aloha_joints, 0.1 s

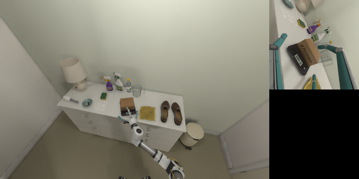R joints 26 17 -56 96 -36 -37 127, 705 78 46, 92 36 -17, 39 -78 49, 157, tips 0 -112 193, 19 11 199, -104 61 188. Torso joints 392. Base. Head 0 46. Camera 73 -4 997, 70 0 -72, 0 -100 0
[0.456, 0.293, -0.976, 1.670, -0.624, -0.651, 2.214, 0.90, 0.000, -0.112, 0.193, 0.019, 0.011, 0.199, -0.104, 0.061, 0.188, 0.392, 0.000, 0.000, 0.000, 0.001, 0.798]

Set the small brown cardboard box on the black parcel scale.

[0.400, 0.364, -1.013, 1.898, -0.602, -0.795, 2.160, 0.90, 0.000, -0.112, 0.193, 0.019, 0.011, 0.199, -0.104, 0.061, 0.188, 0.392, 0.000, 0.000, 0.000, -0.002, 0.798]
